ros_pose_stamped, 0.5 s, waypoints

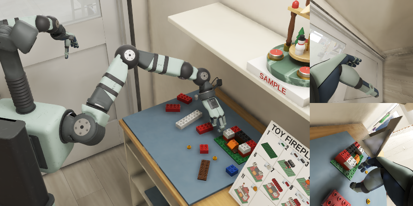R 335 -628 80, 0 -2 -100, -74 -67 2, 42, tips 12 12 104, 20 67 106, 6 66 105, -8 33 55. L 516 59 234, 0 0 -100, -100 0 0, 81, tips 13 10 103, 18 -89 104, 3 -89 105, -11 -90 102. Base. Camera -806 -761 1063, 75 25 -61, 28 -96 -5
right_pose: {position: {x: 0.3346, y: -0.6281, z: 0.0796}, orientation: {x: 0.913, y: -0.407, z: 0.002, w: 0.009}}
right_gripper: {position: 0.0418}
right_thumb: {thumb_x: 0.0123, thumb_y: 0.0120, thumb_z: 0.1042}
right_index: {index_x: 0.0196, index_y: 0.0667, index_z: 0.1056}
right_middle: {middle_x: 0.0057, middle_y: 0.0661, middle_z: 0.1050}
right_ring: {ring_x: -0.0084, ring_y: 0.0334, ring_z: 0.0549}
left_pose: {position: {x: 0.5157, y: 0.0592, z: 0.2342}, orientation: {x: -0.707, y: 0.707, z: 0.002, w: 0.000}}
left_gripper: {position: 0.0806}
left_thumb: {thumb_x: 0.0126, thumb_y: 0.0103, thumb_z: 0.1033}
left_index: {index_x: 0.0178, index_y: -0.0890, index_z: 0.1043}
left_middle: {middle_x: 0.0034, middle_y: -0.0895, middle_z: 0.1053}
left_ring: {ring_x: -0.0106, ring_y: -0.0901, ring_z: 0.1021}
base: {forward: 0.0000, left: 0.0000, turn_left: 0.000}

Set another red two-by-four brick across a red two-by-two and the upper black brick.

right_pose: {position: {x: 0.3690, y: -0.5771, z: 0.0614}, orientation: {x: 0.911, y: -0.413, z: -0.002, w: 0.008}}
right_gripper: {position: 0.0419}
right_thumb: {thumb_x: 0.0125, thumb_y: 0.0117, thumb_z: 0.1045}
right_middle: {middle_x: 0.0056, middle_y: 0.0662, middle_z: 0.1049}
right_ring: {ring_x: -0.0084, ring_y: 0.0334, ring_z: 0.0550}
left_pose: {position: {x: 0.5158, y: 0.0591, z: 0.2341}, orientation: {x: -0.707, y: 0.707, z: 0.002, w: 0.000}}
